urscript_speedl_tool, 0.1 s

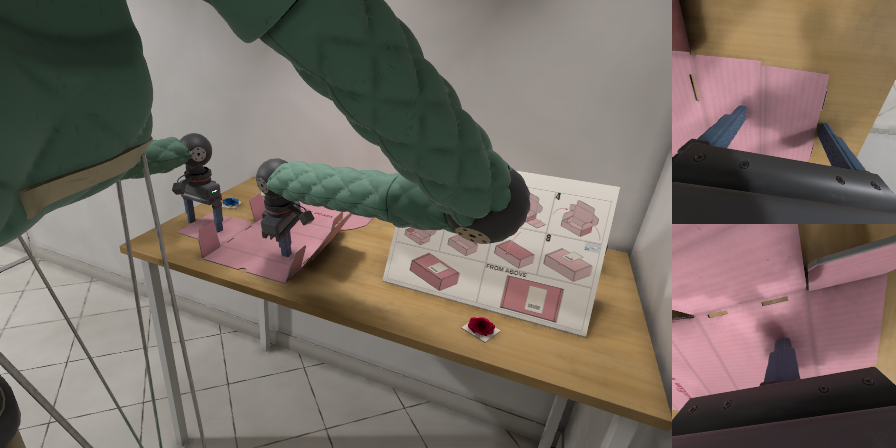R -109 548 956, 7 98 16, -41 17 -89, 0. L -352 549 1105, 3 100 -1, -84 3 54, 100. Base. Camera 562, 1 44 90, 100 -3 0

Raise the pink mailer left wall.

speedl(in_tool([0.000, 0.000, 0.000, 0.00, 0.00, 0.00]), a=5) # right
rq_move(255) # right
speedl(in_tool([-0.005, -0.022, -0.003, 0.00, 0.00, 0.00]), a=5) # left
rq_move(24) # left
set_base([0.000, 0.000, 0.00])
